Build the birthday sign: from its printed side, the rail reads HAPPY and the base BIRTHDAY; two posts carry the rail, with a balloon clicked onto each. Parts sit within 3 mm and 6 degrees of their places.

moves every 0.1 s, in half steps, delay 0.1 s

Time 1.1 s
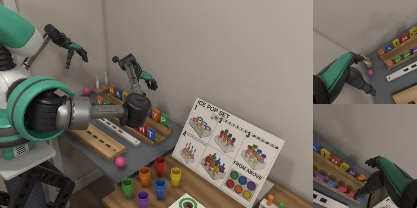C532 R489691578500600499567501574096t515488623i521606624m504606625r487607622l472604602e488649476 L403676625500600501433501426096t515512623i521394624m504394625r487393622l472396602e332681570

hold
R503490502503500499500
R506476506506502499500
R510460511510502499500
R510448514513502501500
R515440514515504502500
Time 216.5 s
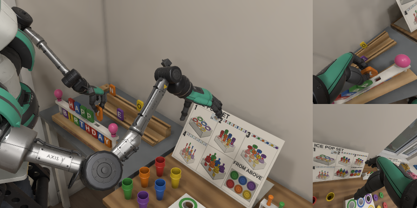C532 R542648470508599513597489521096t515488623i521606624m504606625r487607622l472604602e472638392 L439698548501600502433502426007t515466624i524444626m506443625r490457556l478458551e361604568

L497514501
L500506500
hold
hold
hold
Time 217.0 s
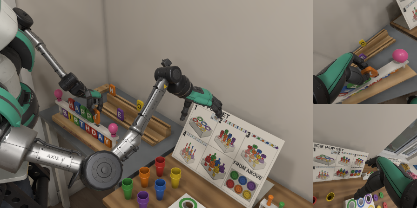C532 R542648470508599513597489521096t515488623i521606624m504606625r487607622l472604602e472638392 L438700548501600502433502426007t515466624i524444626m506443625r490457556l478458551e362605568

L497502501499492497500
L496506500498486496500
L496508500498490496500
L497508501
L500508500i497510496
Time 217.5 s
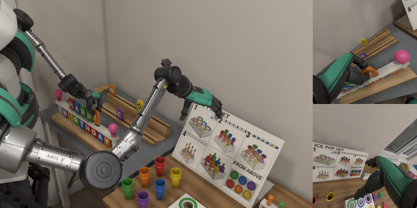C532 R542648470508599513597489521096t515488623i521606624m504606625r487607622l472604602e472638392 L438701548503600501438503422007t515466624i524444626m506443625r490457556l478458551e362606568

L502508501
L502508501
L502508501
L500508500
L500508500
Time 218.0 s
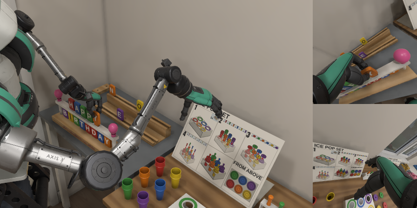C532 R542648470508599513597489521096t515488623i521606624m504606625r487607622l472604602e472638392 L438703548503600501438503422007t514466624i523444626m506443625r490457556l478458551e363608569

L498508499
L498506499
hold
L500500500
hold
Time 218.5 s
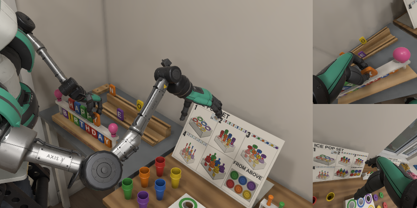C532 R542648470508599513597489521096t515488623i521606624m504606625r487607622l472604602e472638392 L438705548503600501438503422007t514466624i523444626m506443625r490457556l478458551e363609569

hold
L500506500
L500512500t502488497i499507498m500505498
Lt501496499i500502499m500502499
Lt500501500i500499500m500499500
Lt500501500m500499500
Lt500502500i499498500m500498500
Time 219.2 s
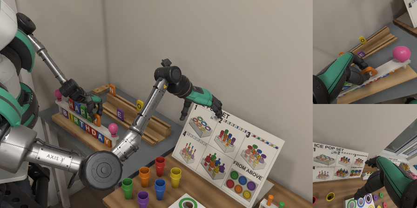C532 R542648470508599513597489521096t515488623i521606624m504606625r487607622l472604602e472638392 L438707548503600501438503422010t514467624i524443626m506442625r490457556l478458551e363610569

Lt500502500i499498500m500497500
Lt500505500i500493500m500494500r500501501l500501501
Lt500506500i500491500m500493500r500501502l501503503
Lt501503500i501493499r500502506l501503504
Lt501501500r500501504l501501505
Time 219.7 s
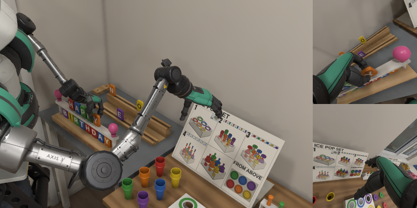C532 R542648470508599513597489521096t515488623i521606624m504606625r487607622l472604602e472638392 L438707548503600501438503422024t514473625i523434626m506434625r490458558l479460553e363611569

Lr500501507l500500504
Lr500501505l500500502
L500498500l500500502
L500488500r500500502
L500474500l500500502
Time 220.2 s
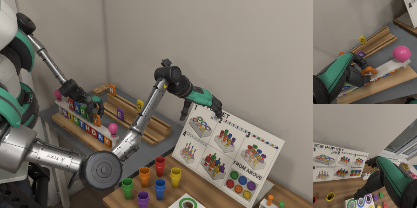C532 R542648470508599513597489521096t515488623i521606624m504606625r487607622l472604602e472638392 L438706548503600501438503422025t515473625i524433625m506433625r490460565l478461558e363610569

L500462500
L502452501t500503500i500497500m500497500
L509438508t500508500i500492500m500492500l501500501
L518424521t500514500i500487500m500487500
L531420534t500515500i500486500m500485500
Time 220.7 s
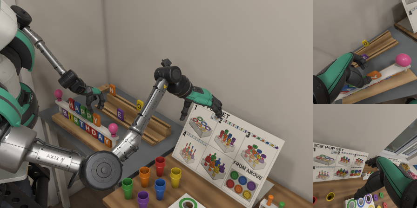C532 R542648470508599513597489521096t515488623i521606624m504606625r487607622l472604602e472638392 L439692550503600501438503422039t515480625i524426625m506426625r490459566l479461560e360600568

L538424541m500490500
L536436540
L529450533
L517472518
L506488506
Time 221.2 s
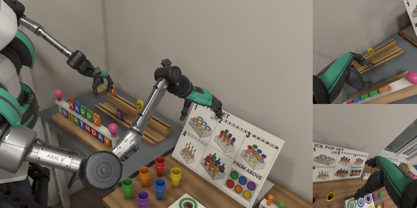C532 R542648470508599513597489521096t515488623i521606624m504606625r487607622l472604602e472638392 L447678558503600501438503422059t515491625i524416625m506416625r490459566l479461560e358595566

hold
hold
hold
hold
hold
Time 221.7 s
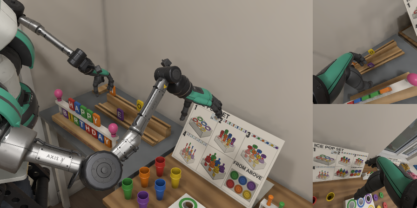C532 R542648470508599513597489521096t515488623i521606624m504606625r487607622l472604602e472638392 L447678558503600501438503422060t515491625i524416625m506416625r490459566l479461560e357594566

hold
hold
hold
hold
hold
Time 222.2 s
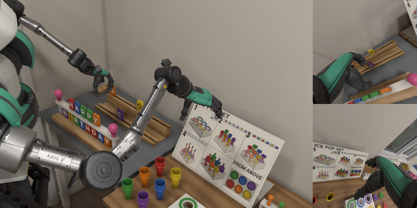C532 R542648470508599513597489521096t515488623i521606624m504606625r487607622l472604602e472638392 L447678558503600501438503422060t515491625i524416625m506416625r490459566l479461560e357594566

done
